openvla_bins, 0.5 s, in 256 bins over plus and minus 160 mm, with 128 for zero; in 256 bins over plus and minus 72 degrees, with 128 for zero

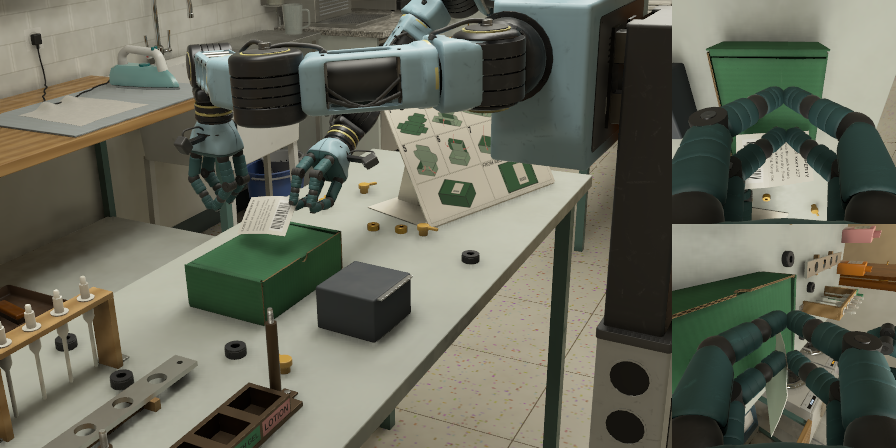R -53 -36 1497, -42 77 -48, -31 -62 -72, 0, tips 19 -4 131, 19 9 130, -19 8 131, -19 -5 131. L -190 -42 1415, 1 93 38, -85 -18 49, 0, tips 19 6 130, 19 -7 130, -19 -4 130, -19 9 130. Base. Camera 662, -4 -93 -36

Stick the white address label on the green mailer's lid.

133 153 139 128 128 128 1 128 128 128 128 128 128 128 128 128 128 128 128 153 149 188 128 128 128 0 128 128 128 128 128 128 128 128 128 128 128 128 128 128 128
